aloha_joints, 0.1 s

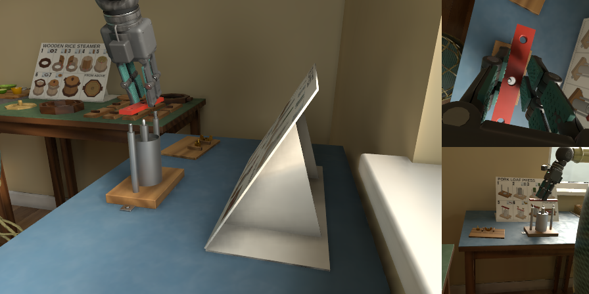R joints 111 40 87 127 -74 -65 -172, 547 41 214, 7 40 -91, 98 -19 -1, 26. Torso joints 486. Base. Camera 739 -647 329, -5 95 -32, 100 5 0
[1.943, 0.697, 1.512, 2.215, -1.286, -1.129, -3.002, 0.23, 0.486, 0.000, 0.000, 0.000]

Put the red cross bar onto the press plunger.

[1.920, 0.704, 1.514, 2.223, -1.306, -1.129, -3.008, 0.00, 0.487, 0.000, 0.000, 0.000]
